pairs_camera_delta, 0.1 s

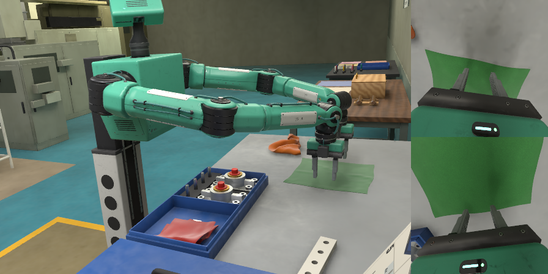R 400 128 1222, 6 96 28, 87 9 -48, 50. L 508 67 1413, 6 96 28, 88 8 -48, 50. Base. Camera 526, -7 -96 -27

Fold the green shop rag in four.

R: position x=+2 y=+17 z=+6 rotation rx=-0.1 ry=+0.0 rz=-0.1 | L: position x=+2 y=+17 z=+5 rotation rx=-0.1 ry=+0.1 rz=-0.2 | base forward=+0 left=+0 turn_left=+0.0
